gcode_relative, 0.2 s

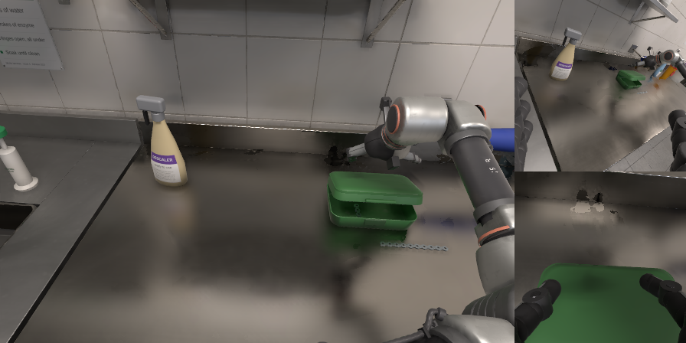R 479 -781 158, 57 -26 -78, -30 -95 9, 74, tips 0 -47 145, 23 103 129, 0 45 146, -23 102 129. L 436 108 363, 37 -90 -23, -80 -43 41, 126, tips 0 76 145, 23 -74 147, 0 -74 147, -23 -74 147. Base. Camera -6 -309 602, 73 -27 -63, -33 -94 1

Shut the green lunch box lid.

T1 G91 G1 X-28.7 Y14.2 Z-17.8 A2.0 B-0.7 C-2.5 S73.7
